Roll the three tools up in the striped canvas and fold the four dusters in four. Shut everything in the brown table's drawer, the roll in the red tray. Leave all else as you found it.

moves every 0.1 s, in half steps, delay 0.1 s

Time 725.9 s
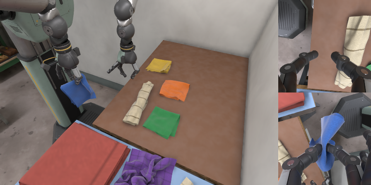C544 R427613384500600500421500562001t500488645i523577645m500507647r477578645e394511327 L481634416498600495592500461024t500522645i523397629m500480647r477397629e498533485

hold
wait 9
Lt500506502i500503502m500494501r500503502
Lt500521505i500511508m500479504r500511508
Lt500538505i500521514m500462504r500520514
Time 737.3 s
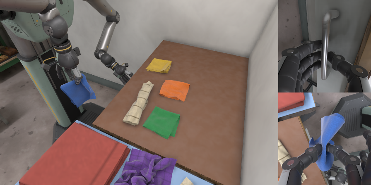C544 R427613384500600500421500562001t500488645i523577645m500507647r477578645e394511327 L485678455575547454540412475005t500512644i523489646m500490647r477490647e450608549

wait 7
L494498502
L493500504
L489500505
L485500506
L482500509
L478500510
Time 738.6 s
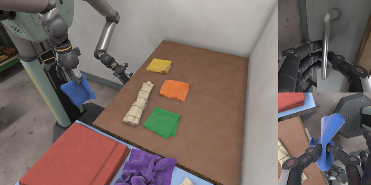C544 R428613384500600500421500562001t500488645i523577645m500507647r477578645e394511327 L485678455576547454540412476005t500513644i523489646m500490647r477490646e449609549

L476500510
L472500513
L471500514
L471500514
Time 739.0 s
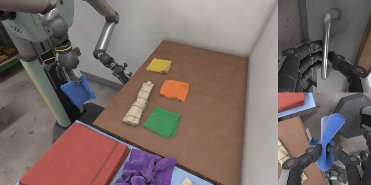C544 R428613384500600500421500562001t500488645i523577645m500507647r477578645e394511327 L483678456576546454540411476005t500513645i523490647m500490647r477490646e449609550

L474500513
L478500510
L487498505
hold
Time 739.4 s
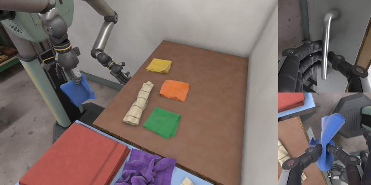C544 R427613385500600500421500561001t500488645i523577645m500507647r477578645e394511327 L479678458575547454540412476005t500513644i523490646m500490647r477490646e447609551

L496500501
hold
hold
hold
L491498504
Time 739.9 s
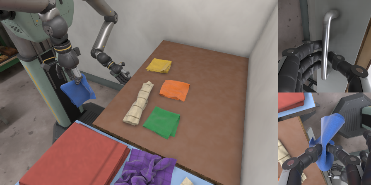C544 R427613385500600500421500562001t500488645i523577645m500507647r477578645e394511327 L479678458575547454540412476005t500513644i523490646m500490647r477490646e447609551

L484498508
L474500513
L467500517
L461500518
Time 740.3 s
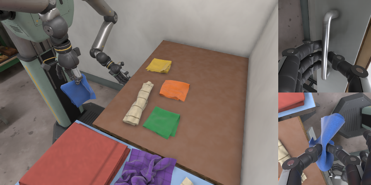C544 R428613384500600500421500562001t500488645i523577645m500507647r477578645e394511327 L477678459575547454540412476005t500513644i523490646m500490647r477490646e445609552

L461500518
L463500518
L463500518
L463500518
